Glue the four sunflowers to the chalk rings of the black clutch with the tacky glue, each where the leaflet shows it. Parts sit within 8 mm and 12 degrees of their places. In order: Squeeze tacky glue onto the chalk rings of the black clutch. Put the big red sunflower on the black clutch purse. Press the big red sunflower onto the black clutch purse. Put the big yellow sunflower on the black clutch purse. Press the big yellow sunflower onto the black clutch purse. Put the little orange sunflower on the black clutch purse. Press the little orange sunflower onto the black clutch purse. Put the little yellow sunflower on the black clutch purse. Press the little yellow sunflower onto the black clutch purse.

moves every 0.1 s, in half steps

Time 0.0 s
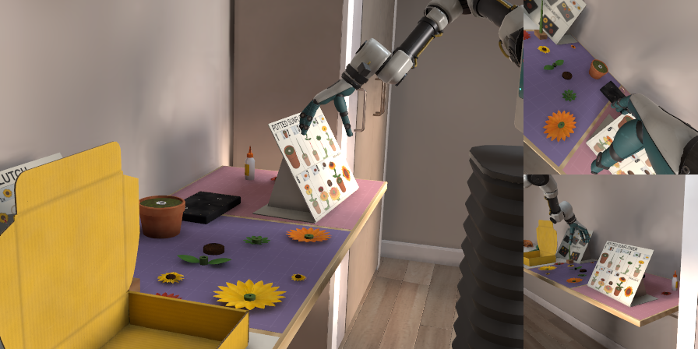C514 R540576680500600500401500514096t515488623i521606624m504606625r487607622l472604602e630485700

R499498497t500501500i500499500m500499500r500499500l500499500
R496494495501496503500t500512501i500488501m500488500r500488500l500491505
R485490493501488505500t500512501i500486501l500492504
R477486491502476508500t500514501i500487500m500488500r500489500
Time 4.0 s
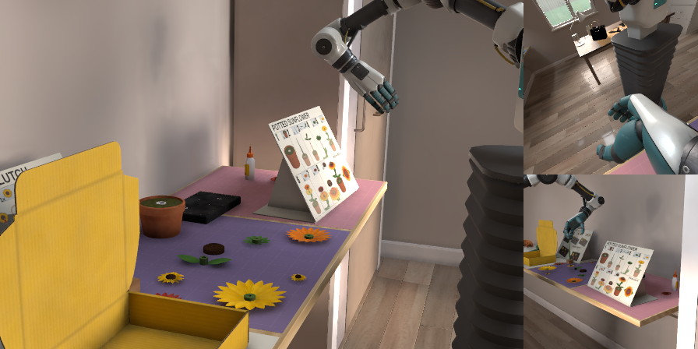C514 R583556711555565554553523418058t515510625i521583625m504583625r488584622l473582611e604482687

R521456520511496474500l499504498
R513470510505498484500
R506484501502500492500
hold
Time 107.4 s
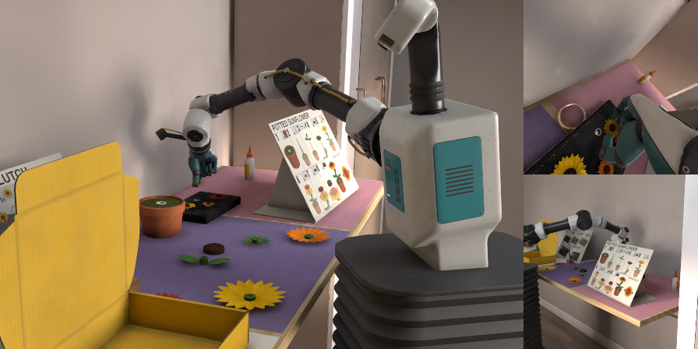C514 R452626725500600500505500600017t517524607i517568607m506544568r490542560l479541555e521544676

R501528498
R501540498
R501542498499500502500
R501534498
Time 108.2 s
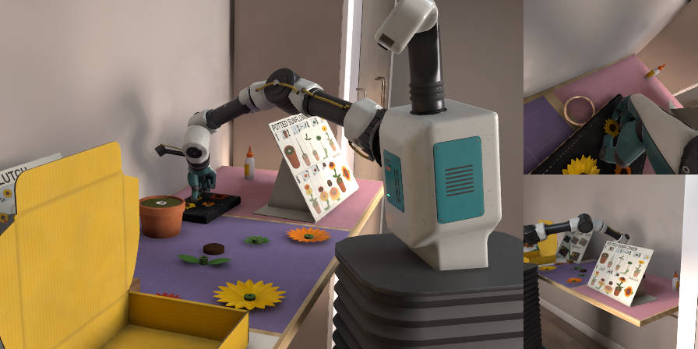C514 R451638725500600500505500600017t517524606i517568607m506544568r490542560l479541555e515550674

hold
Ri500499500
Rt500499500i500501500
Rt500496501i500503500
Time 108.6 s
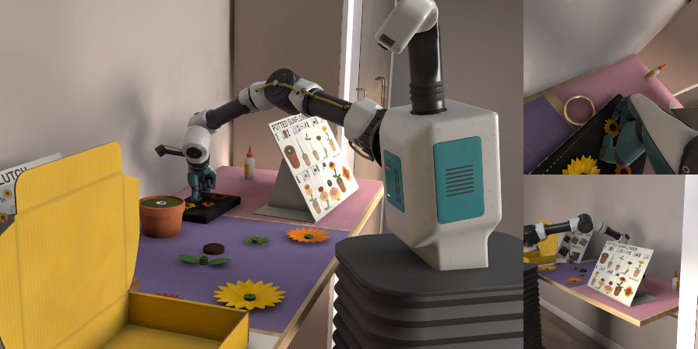C514 R451638725500600500505500600018t517524606i517569607m506544568r490542560l479541555e515550674

Rt499494501i499505500
Rt498494500i499506500m500499503r500500502l500500502
Rt498495500m500499505l500498503
Rt499496500m500500505r500500502
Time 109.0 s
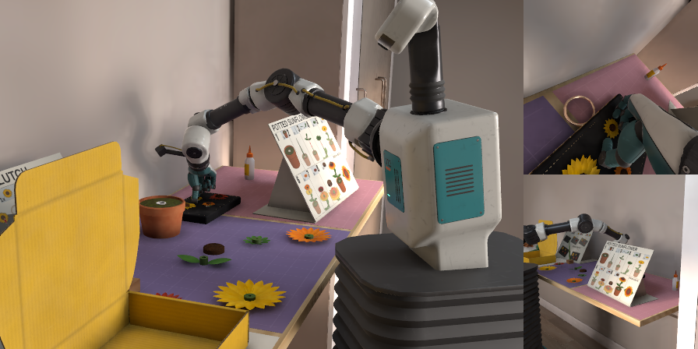C514 R451638726500600500505500600026t515518606i516575607m506543570r490542562l478540556e515550674

Ri500502501m500500503r500500502l500499503
Rt501498500i500500501m500500502r500500502
Rt501500500r500498503
Rt501502500i500498500
Rt500505499i500496499m500500497r500500498l501501498
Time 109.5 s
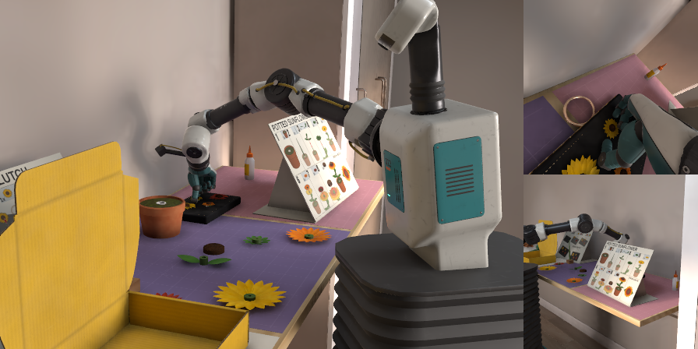C514 R451638726500600500505500600028t516517607i516575608m506543574r490540565l478539559e515550674

Rt500505499r500500497
R503494495t500503499
R502486497t500499500i500501500m500500501r500500501l501500500
R504474498t500496501i499504501m500500503r500500502l500500502
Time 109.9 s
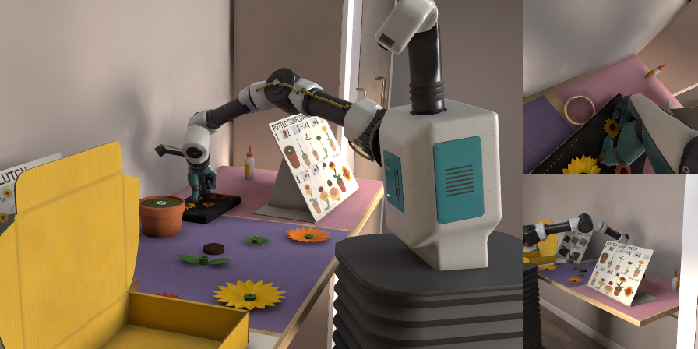C514 R451638725500600500505500600022t516521606i517572607m506543571r490540563l479540557e515549674

R505462499t500495501i499505501r500500502
R508452502500502500500t499492507i498511510r500500502
R514444511501506498500t500488514i499520518l500499501
R527438526502512497500t500478516i500527513
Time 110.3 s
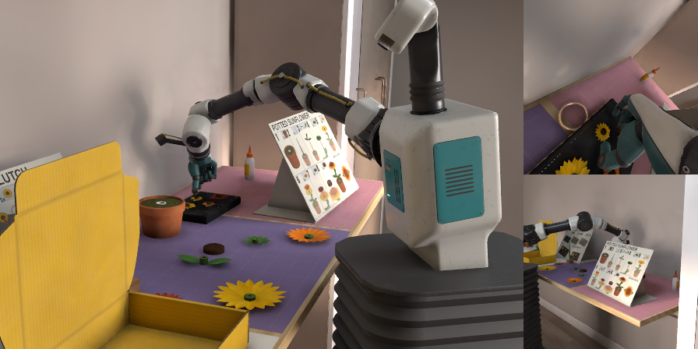C514 R452629727500600500507500600039t516511614i514587620m506543574r490540566l478539559e519546675

R545436542503520495500t499477509i501518504
R559438550504526493500t501484502
R567442551502528492500t500494499
R566448545501528491500t500498499
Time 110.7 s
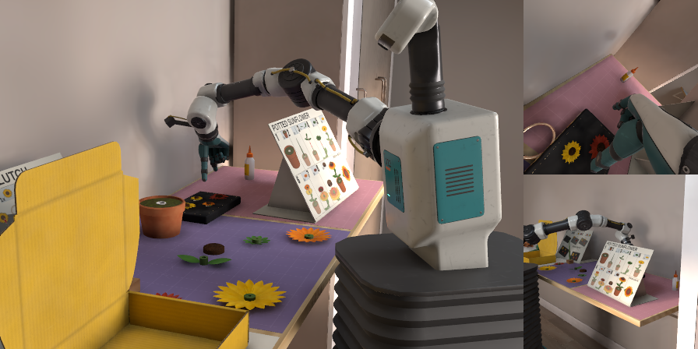C514 R463617737505600502523497597070t516489623i515604624m506543574r490540566l478539560e524544679

R561458535500524493500
R549468523500518493500
R538478514500514496500
R523486505499508497500
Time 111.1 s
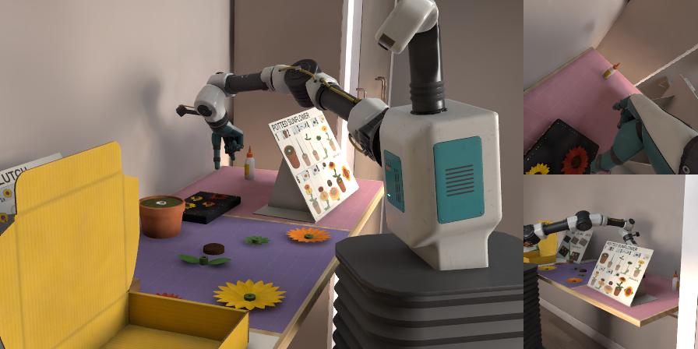C514 R472611743509600500537497593071t516488623i515604624m506543574r490540566l478539560e527545681

hold
R507494497
hold
hold
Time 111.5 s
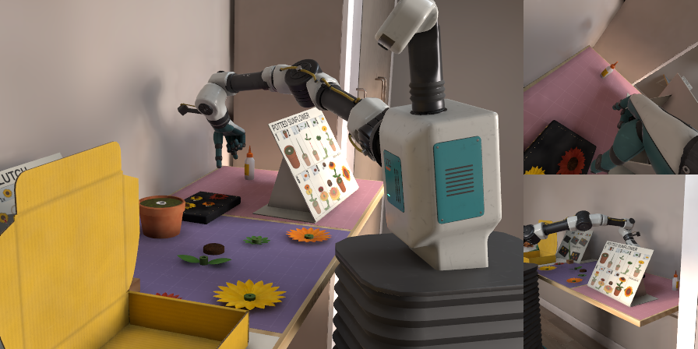C514 R473611744510600500538497593071t516488623i515604624m506543574r490540566l478539560e528545681

hold
hold
hold
hold
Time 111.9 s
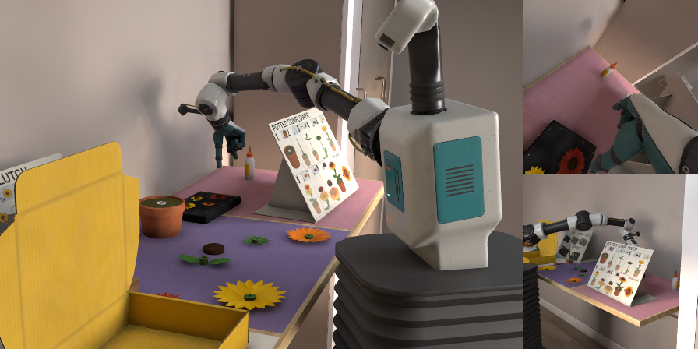C514 R473611744510600500538497593071t516488623i515604624m506543574r490540566l478539560e528545681

hold
hold
hold
hold
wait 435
done
